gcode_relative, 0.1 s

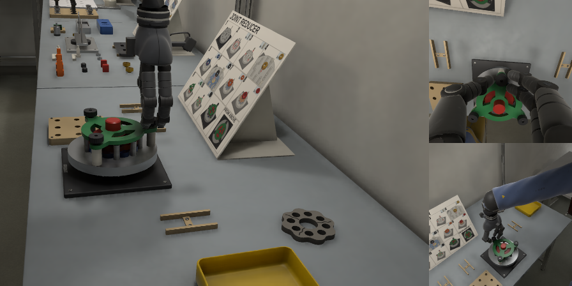R 558 -502 118, 0 0 -100, -29 -96 0, 26, tips 0 -25 177, 15 24 178, -15 24 178. Base. Camera 141 -1259 450, 56 72 -41, 81 -58 8

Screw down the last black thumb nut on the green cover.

G91 G1 X-0.2 Y-0.4 Z-0.5 A0.0 B-0.1 C10.4 S20.8
M100 (thumb) 0.0 2.6 0.0
M100 (index) 0.0 -2.5 0.0
M100 (middle) 0.0 -2.4 0.1
